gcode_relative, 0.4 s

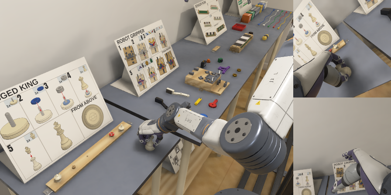R 572 -48 492, 39 65 -65, 91 -39 15, 96, tips 15 -12 123, 21 106 124, 4 106 125, -13 107 122, -28 104 102. L 440 326 26, 2 1 -100, -100 -1 -2, 22, tips 18 -27 124, 24 -64 125, 5 -65 125, -9 -40 58, -21 -40 53. Camera 82 928 719, 44 -70 -57, -83 -56 3

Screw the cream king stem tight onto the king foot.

T1 G91 G1 X-1.0 Y-0.9 Z-0.3
T2 G91 G1 X-3.2 Y-0.6 Z-9.9 A-0.1 B0.0 C-16.2 S8.1
T2 M100 (thumb) 0.9 -3.1 -1.7
T2 M100 (middle) -0.3 0.6 -0.3
T2 M100 (ring) -0.9 -1.6 -1.9
T2 M100 (little) -0.3 -0.9 -0.7
